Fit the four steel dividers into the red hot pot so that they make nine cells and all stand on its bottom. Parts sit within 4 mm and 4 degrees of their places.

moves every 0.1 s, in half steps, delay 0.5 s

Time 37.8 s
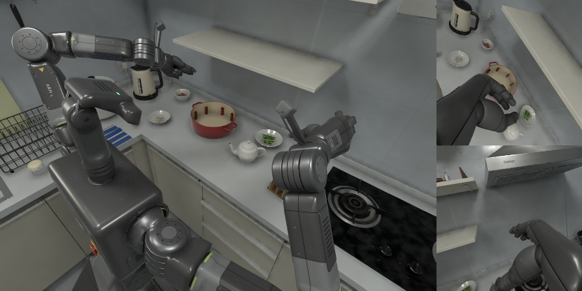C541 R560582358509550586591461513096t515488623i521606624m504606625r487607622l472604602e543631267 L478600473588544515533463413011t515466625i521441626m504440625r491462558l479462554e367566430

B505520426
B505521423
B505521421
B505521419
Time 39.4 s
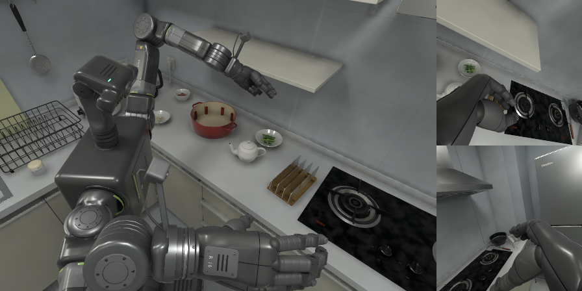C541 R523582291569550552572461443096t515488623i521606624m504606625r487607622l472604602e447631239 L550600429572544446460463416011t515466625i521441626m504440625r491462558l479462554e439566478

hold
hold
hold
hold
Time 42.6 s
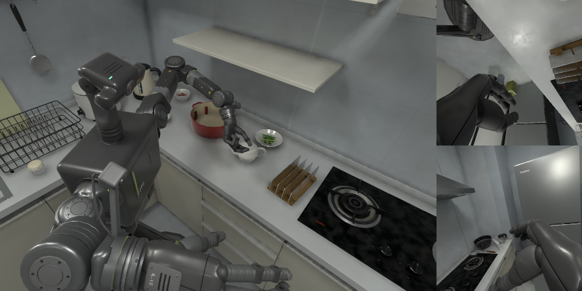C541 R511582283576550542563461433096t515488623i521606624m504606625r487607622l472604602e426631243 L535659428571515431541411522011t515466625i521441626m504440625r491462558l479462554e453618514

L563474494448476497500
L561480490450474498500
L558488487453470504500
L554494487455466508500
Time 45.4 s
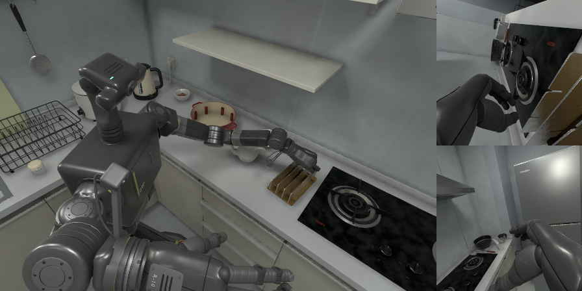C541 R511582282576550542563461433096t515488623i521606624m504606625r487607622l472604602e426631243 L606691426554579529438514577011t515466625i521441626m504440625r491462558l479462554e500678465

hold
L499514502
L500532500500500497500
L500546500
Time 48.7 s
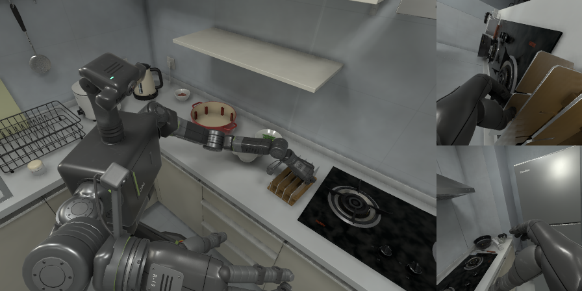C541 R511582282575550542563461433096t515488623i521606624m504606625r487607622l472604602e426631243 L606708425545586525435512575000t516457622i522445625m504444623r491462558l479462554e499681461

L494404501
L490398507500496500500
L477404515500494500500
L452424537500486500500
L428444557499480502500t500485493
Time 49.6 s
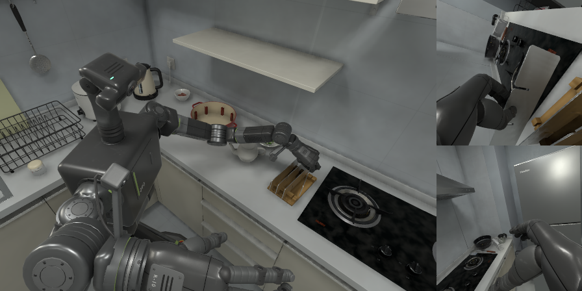C541 R512582282575550542563461433096t515488623i521606624m504606625r487607622l472604602e426631243 L604685426545586526433512573000t518456622i522443625m504445623r491462558l479462554e503674464

L411476577500472503500
L413480578500472503500
L415484582500472503500
L415486585500470503500
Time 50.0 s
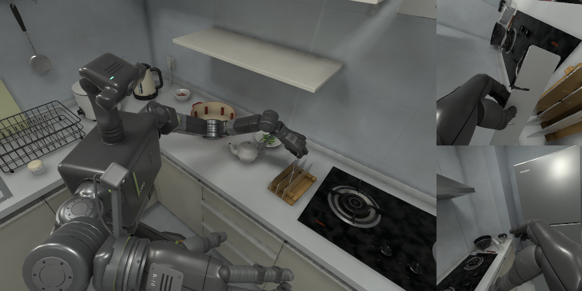C541 R511582283575550542563461433096t515488623i521606624m504606625r487607622l472604602e426631243 L589676438540586532423512562000t517456622i522443625m504445623r491462558l479462554e496675475

L419488587500470503500e432490550
L422492589500470503500
L423496590500470503500
L425498592500470503500
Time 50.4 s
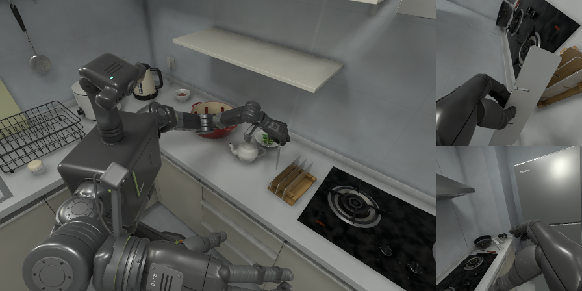C541 R511582283575550542563461433096t515488623i521606624m504606625r487607622l472604602e426631243 L571672453533586539413512547000t517456622i522443625m504445623r491462558l479462554e485675487

L428498594500472503500
L429500597500470503500
L432504596500470503500
L432506596500470503500
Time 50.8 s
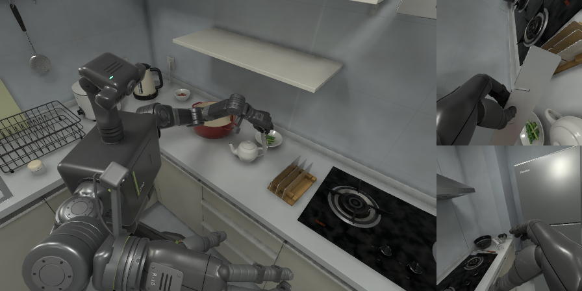C541 R511582283575550542563461433096t515488623i521606624m504606625r487607622l472604602e426631243 L555670470524587544405511529000t517456622i522443625m504445623r491462558l479462554e471673498

L434508600500470503500
L437512602500470503500
L441516603500470503500
L444518603500472503500
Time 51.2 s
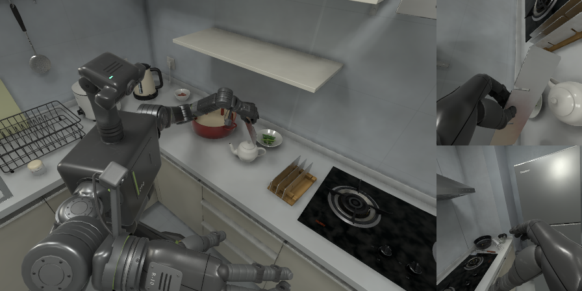C541 R511582283576550542563461433096t515488623i521606624m504606625r487607622l472604602e426631243 L541670488514587548401511511000t517456622i522443625m504445623r491462558l479462554e457674503

L445520605500472503500
L447522605500472503500
L452524606500472503500
L455524605502472501500
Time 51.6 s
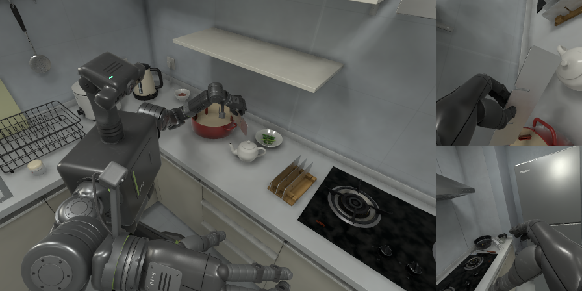C541 R511582283576550542563461433096t515488623i521606624m504606625r487607622l472604602e426631243 L527672507504587549401510491000t517456622i522443625m504445623r491462558l479462554e445680500

L456526604502472501500
L458526600502474501500
L464522585502478501500
L473514562502484501500
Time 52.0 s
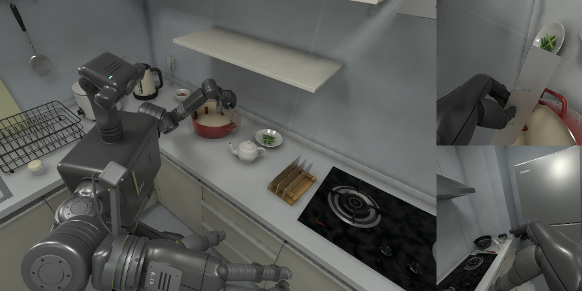C541 R511582283576550542563461433096t515488623i521606624m504606625r487607622l472604602e426631243 L516676527494587548404508472000t517456622i522443625m504445623r491462558l479462554e437684497

L487506532
L496500512502496501500
hold
hold
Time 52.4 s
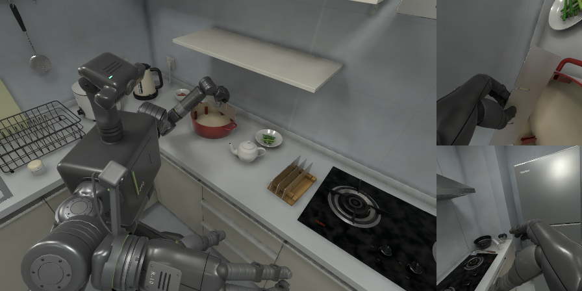C541 R511582283576550542563460433096t515488623i521606624m504606625r487607622l472604602e426631243 L507681548484587546411507455000t517455622i522443625m504445623r491462558l479462554e434685496

hold
hold
L505496496
L506496495
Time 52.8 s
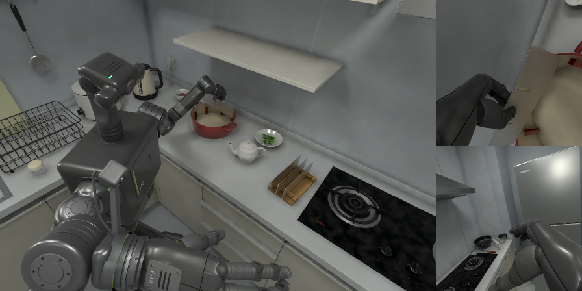C541 R511582283576550542563460433096t515488623i521606624m504606625r487607622l472604602e426631243 L503684557480587545415507448000t517455622i522443625m504445623r491462558l479462554e433685496

hold
hold
hold
L502506497500508497500
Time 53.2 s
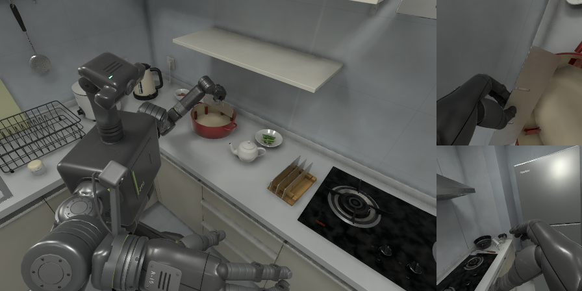C541 R511582283576550542563460433096t515488623i521606624m504606625r487607622l472604602e426631243 L503684557480587545415507448000t517455622i522442625m504445623r491462558l479462554e433685496

L501514496499514494500
L501524498499512494500
L505524503
L510526507501502498500
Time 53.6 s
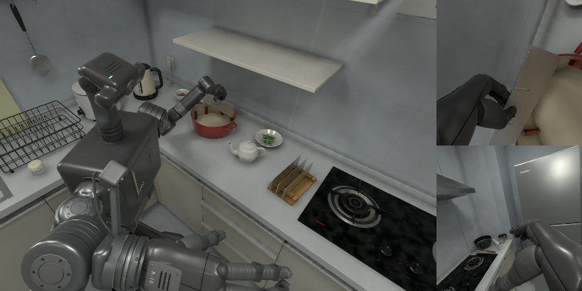C541 R511582283576550542563460433096t515488623i521606624m504606625r487607622l472604602e426631243 L503684556480587545415507448000t517455622i522442625m504445623r491462558l479462554e434685496

L514522508
L511526505
L504528501
L501536498
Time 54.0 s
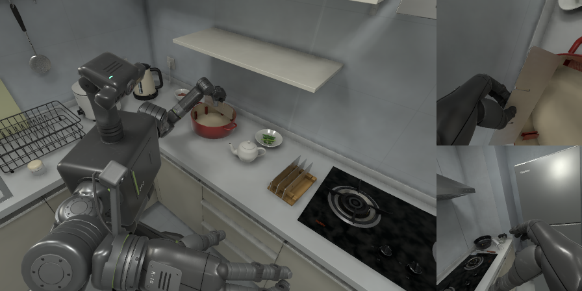C541 R511582283576550542563460433096t515488623i521606624m504606625r487607622l472604602e426631243 L503687556485588546412509454000t517455622i522443625m504445623r491462558l479462554e432687494

L502538497
L502544497
L501548498
L501550498
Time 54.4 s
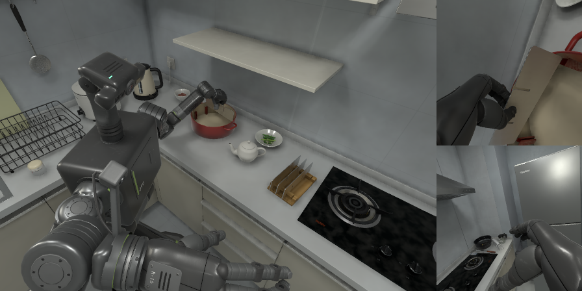C541 R511582283576550542563461433096t515488623i521606624m504606625r487607622l472604602e426631243 L505692558486588546411510455000t517455622i522442625m504445623r491462558l479462554e432689493

L502544497
L502526497
hold
hold
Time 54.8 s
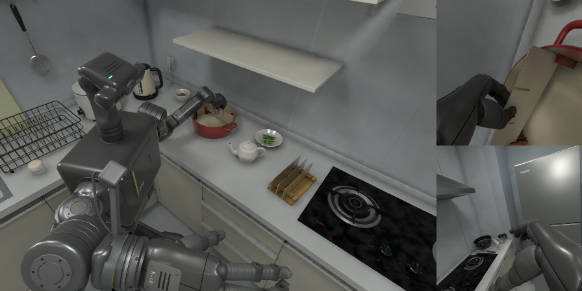C541 R511582283576550542563460433096t515488623i521606624m504606625r487607622l472604602e426631243 L505701558486588546411510455000t517455622i522442625m504445623r491462558l479462554e430692490

Lt499504500i500498500m500496500
Lt500506500i500497500
Li500497500
Lt500507500m500496500
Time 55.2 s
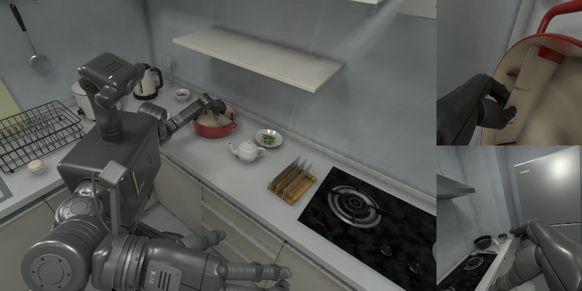C541 R511582283576550542563460433096t515488623i521606624m504606625r487607622l472604602e426631243 L505710558486588546411510455000t517455622i522442625m504445623r491462558l479462554e429694486

L501502498t499505501i500501500m500498501
Lt499503502m500500501
Lm500502501
Li499501500m500501501
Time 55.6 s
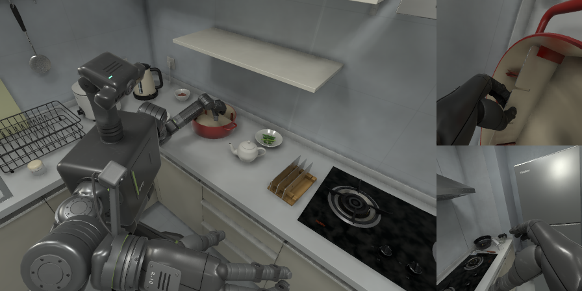C541 R511582283576550542563460433096t515488623i521606624m504606625r487607622l472604602e426631243 L505709558486588546411510455002t517458622i522440625m504442623r491462558l479462554e429694486

hold
hold
hold
Li500502499
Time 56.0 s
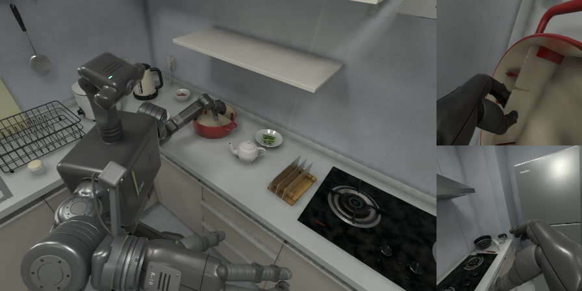C541 R511582283576550542563461433096t515488623i521606624m504606625r487607622l472604602e426631243 L505710558486588546411510455010t516465623i522440625m504440624r491462558l479462554e429694486

L502498501
Li501502499
L500498500i501502500
L500500500
hold
Li499501500
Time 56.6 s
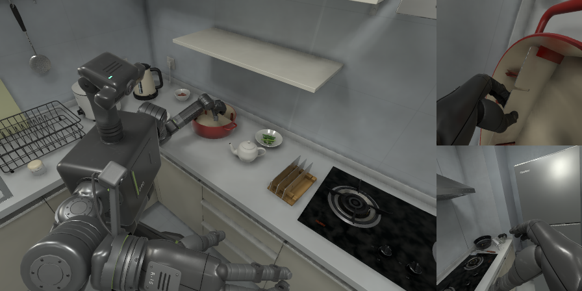C541 R511582283576550542563461433096t515488623i521606624m504606625r487607622l472604602e426631243 L505710558486588546411510455010t516465624i521441625m504440625r491462558l479462554e429694486

Li498501500
L501484498
L503458500i499500499
L504428498i500498500
L507408493500502500500i501498500
L518404478500508500500t499501500i501500500
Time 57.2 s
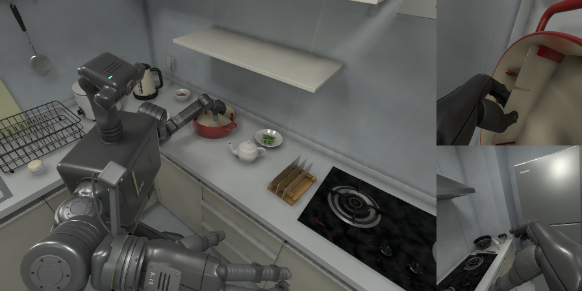C541 R511582283576550542563461433096t515488623i521606624m504606625r487607622l472604602e426631243 L505710558486588546411510455009t516465624i522441626m504440625r491462558l479462554e429694486

L535416454500516500500
L550438430500524500500m500500501
L560460415500530500500e514486515
L568474408500532500500
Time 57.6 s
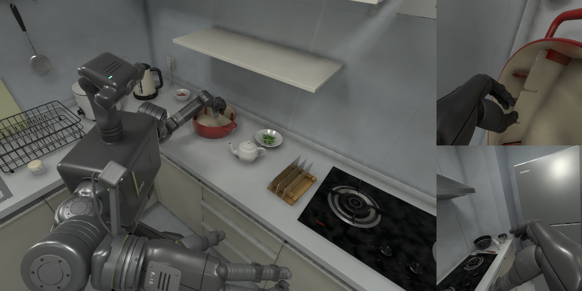C541 R511582283576550542563460433096t515488623i521606624m504606625r487607622l472604602e426631243 L505703558486588546411510455010t516465624i520441625m504440625r491462558l479462554e430693489

L569482407500532500500
L569484407500534500500
L568488404500534500500
L568490404501534498500
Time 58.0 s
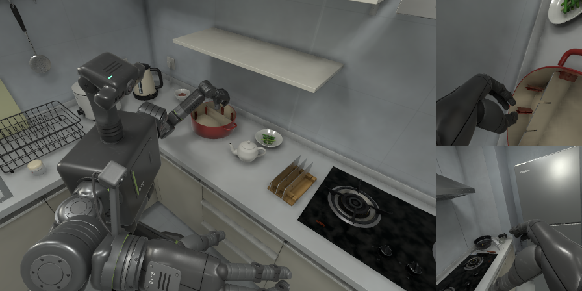C541 R511582283576550542563460433096t515488623i521606624m504606625r487607622l472604602e426631243 L511687550491587548408511463011t515466624i521440625m504440625r491462558l479462554e433688494

L570492405500534497500
L569494407498534499500
L569496407498534499500
L570500405501534498500
